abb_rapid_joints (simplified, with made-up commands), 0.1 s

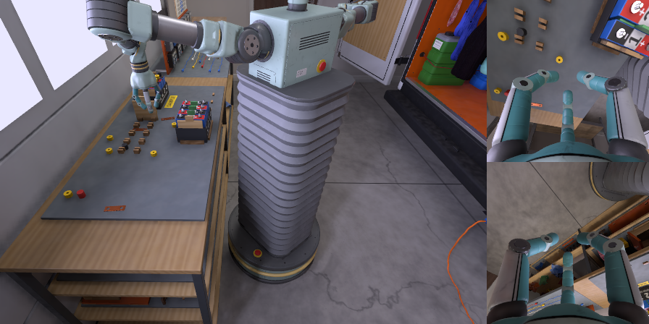R joints 112 86 -117 126 -124 102 118, 329 -422 232, 0 0 -100, 33 94 0, 34, tips 0 -25 146, 22 12 147, -22 12 147. L joints -16 110 -5 123 -104 70 -67, 335 446 236, 3 -2 -100, 17 -99 2, 34, tips 0 25 147, 21 -12 147, -21 -12 147. Torso joints 465. Base. Camera -625 749 729, 60 -49 -64, -63 -78 1
T_ROB_R: MoveAbsJ [111.6,85.5,-117.4,126.5,-123.7,101.5,118.4], v10, fine, tool0;
T_ROB_R: g_MoveTo 34.1;
T_ROB_R: Set_thumb [0.0,-25.2,146.4];
T_ROB_R: Set_index [21.8,12.5,146.8];
T_ROB_R: Set_middle [-21.5,12.4,146.9];
T_ROB_L: MoveAbsJ [-15.5,110.0,-5.0,122.7,-103.6,70.4,-66.8], v10, fine, tool0;
T_ROB_L: g_MoveTo 33.6;
T_ROB_L: Set_thumb [0.0,25.1,146.7];
T_ROB_L: Set_index [21.3,-12.4,146.8];
T_ROB_L: Set_middle [-21.3,-12.4,146.8];
Set_torso [465.3];
Set_base [0.0,0.0,0.0];

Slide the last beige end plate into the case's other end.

T_ROB_R: MoveAbsJ [111.6,85.5,-117.4,126.5,-123.7,101.6,118.4], v10, fine, tool0;
T_ROB_R: g_MoveTo 34.6;
T_ROB_R: Set_thumb [0.0,-24.9,146.4];
T_ROB_R: Set_index [22.2,13.1,146.8];
T_ROB_R: Set_middle [-22.2,12.9,147.0];
T_ROB_L: MoveAbsJ [-8.1,106.4,-11.1,119.8,-103.9,72.3,-64.0], v300, fine, tool0;
T_ROB_L: g_MoveTo 33.7;
T_ROB_L: Set_thumb [0.0,25.6,146.5];
T_ROB_L: Set_index [21.5,-12.6,146.9];
T_ROB_L: Set_middle [-21.5,-12.6,146.9];
Set_base [0.0,-0.1,0.0];
